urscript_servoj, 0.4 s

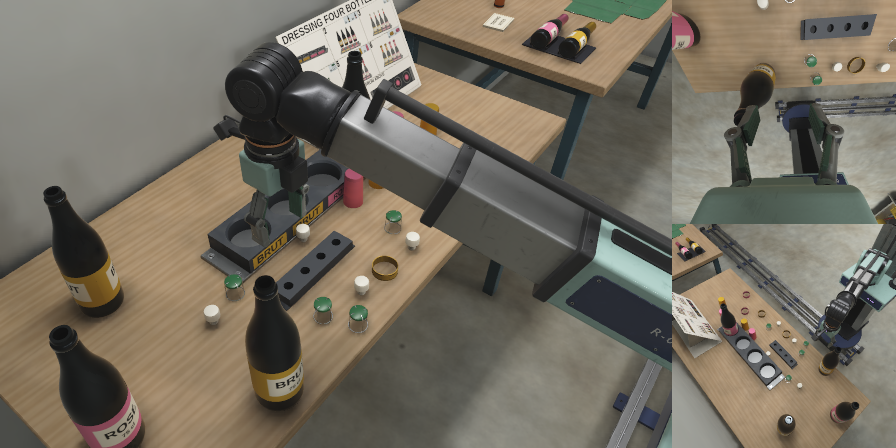R joints -14 108 131 113 0 -108 15, 698 165 329, 0 -1 -100, -2 -100 1, 64. Torso joints 589. Camera 263 581 911, 44 -56 -70, -78 -62 0
servoj([-0.2509, 1.8851, 0.131, 0.113, -0.0067, -1.8878, 0.2668])
rq_move(85)
set_torso([0.589])

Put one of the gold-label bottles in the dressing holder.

servoj([-0.3666, 1.8855, 0.125, 0.107, 0.0000, -1.8890, 0.3835])
